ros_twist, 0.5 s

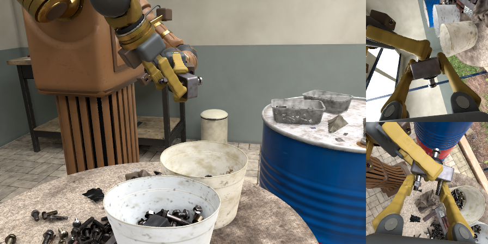R 386 -335 202, 30 47 -83, 76 -64 -9, 54. L 403 -309 201, 36 -93 -9, -5 8 -100, 45. Camera 586 -950 341, -26 91 -32, 97 26 -3

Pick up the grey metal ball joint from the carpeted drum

right_twist: {linear: {x: 0.000, y: -0.001, z: 0.001}, angular: {x: 0.00, y: 0.00, z: 0.00}}
right_gripper: {position: 0.068}
left_twist: {linear: {x: 0.000, y: 0.000, z: 0.000}, angular: {x: 0.00, y: 0.00, z: 0.00}}
left_gripper: {position: 0.033}
